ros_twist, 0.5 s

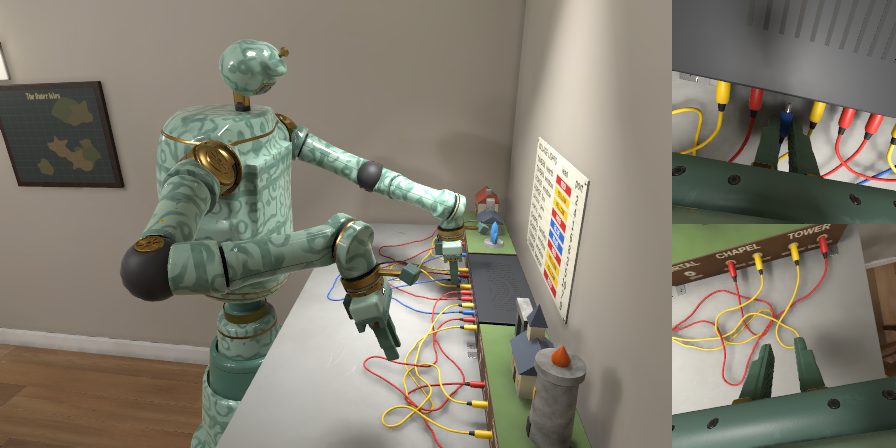R 464 -412 162, 35 -1 -94, -1 -100 1, 24. L 595 75 45, 12 -1 -99, -2 -100 1, 11. Base. Camera 518 -1057 641, -20 91 -36, 98 20 -5

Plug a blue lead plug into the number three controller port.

right_twist: {linear: {x: 0.000, y: 0.000, z: 0.000}, angular: {x: 0.00, y: 0.00, z: 0.00}}
right_gripper: {position: 0.024}
left_twist: {linear: {x: 0.016, y: 0.001, z: -0.001}, angular: {x: 0.00, y: 0.00, z: 0.00}}
left_gripper: {position: 0.000}
cmd_vel: {linear: {x: 0.000, y: 0.000}, angular: {z: 0.000}}
